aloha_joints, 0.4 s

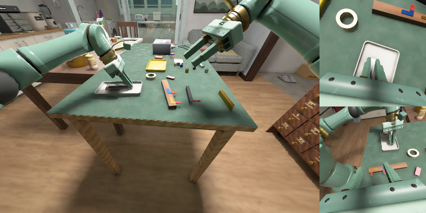R joints 133 12 -72 41 -88 119 -108, 695 -18 172, -26 73 -63, 94 35 1, 60. L joints 129 40 -87 65 -100 99 -77, 750 242 26, 13 -41 -90, -95 -30 0, 12. Torso joints 11. Camera 329 16 278, 74 14 -66, 18 -98 0
[2.248, 0.706, -1.519, 1.142, -1.740, 1.730, -1.347, 0.11, 2.317, 0.206, -1.259, 0.720, -1.529, 2.079, -1.880, 0.54, 0.011]

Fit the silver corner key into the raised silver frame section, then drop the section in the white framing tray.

[2.246, 0.706, -1.518, 1.144, -1.740, 1.728, -1.345, 0.25, 2.317, 0.207, -1.259, 0.722, -1.529, 2.079, -1.880, 0.54, 0.012]
